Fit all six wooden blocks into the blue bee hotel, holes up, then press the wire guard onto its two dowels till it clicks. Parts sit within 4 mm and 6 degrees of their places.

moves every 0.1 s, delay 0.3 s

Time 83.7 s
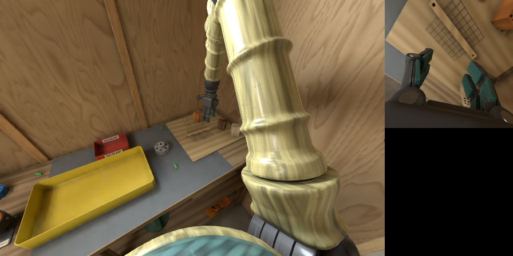C539 R527624435500600500553500585071e522482348 E469539

R511500501500497500500
R524501502500494500500
R538502504500491500500
R547503505500488500500
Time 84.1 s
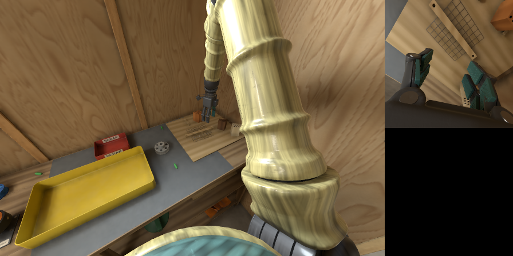C539 R528624435500600500552500585071e523482349 E469539

R551503505500487501500
R552503505500487501500e549503506
R553502505500487500500e547504505
R552503505500487499500e544506504
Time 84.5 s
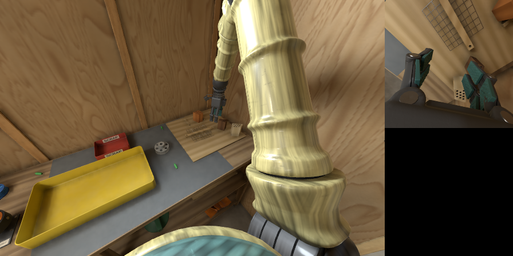C539 R542624436500600500541500591071e534482351 E469539

R547508504500488500500e540509505
R541514504501490500500e534512507
R526520502501494499500e522513510
R511523501500497499500e510514511
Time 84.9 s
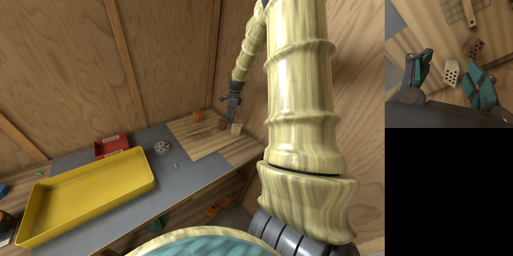C539 R568626439500600500520500598071e559485354 E469539

R503515500e502509507
R500504499e499502502
Re499499500
R498498499
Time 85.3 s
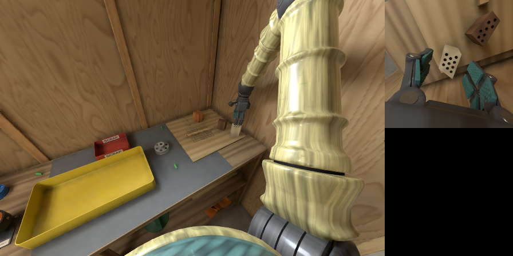C539 R578635440500600500511500599071e566491358 E469539

R498501500
R500510501
R502518500501500499488
R502519500
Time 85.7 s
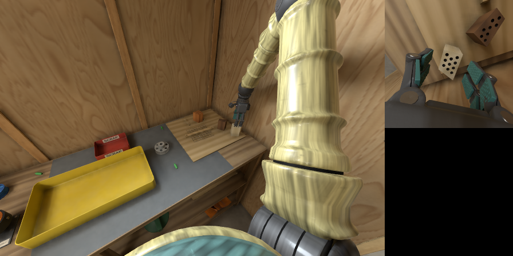C539 R578635440500600500512500599071e566491358 E469539

R500515500
R500508499
R500502499
hold
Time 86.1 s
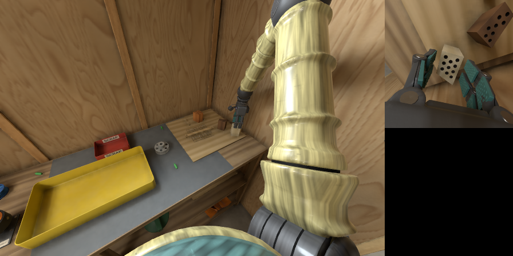C539 R579642440501600501511499599059e565495362 E469539

R499499500500500500481
hold
R500500499
R500500499
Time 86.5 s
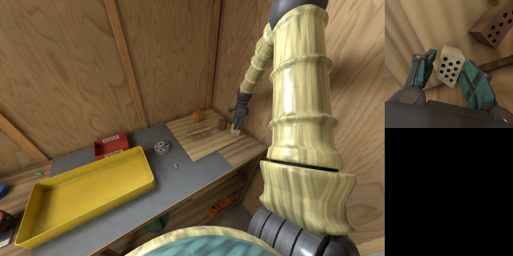C539 R579644440501600501512499599059e565495362 E469539

hold
hold
hold
R499490499
